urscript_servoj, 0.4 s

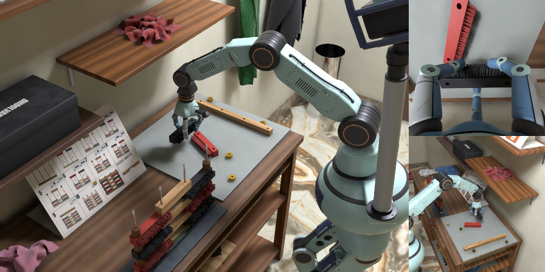R joints 18 46 73 3 54 -51, 574 -191 104, 1 0 -100, 85 53 1, 52, tips 0 -33 146, 28 14 145, -33 19 147. Torso joints 285. Base. Camera 287 1344 1289, 11 -78 -61, -99 -14 -1
servoj([0.3145, 0.8025, 1.2716, 0.0516, 0.9364, -0.8965])
rq_move(161)
set_thumb([0.000, -0.033, 0.146])
set_index([0.028, 0.014, 0.145])
set_middle([-0.033, 0.019, 0.147])
set_torso([0.285])
set_base([0.000, 0.000, 0.0000])

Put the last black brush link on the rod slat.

servoj([0.1703, 0.6124, 1.4749, 0.0313, 0.9246, -0.7429])
rq_move(187)
set_thumb([0.000, -0.029, 0.145])
set_index([0.022, 0.014, 0.144])
set_middle([-0.022, 0.013, 0.143])
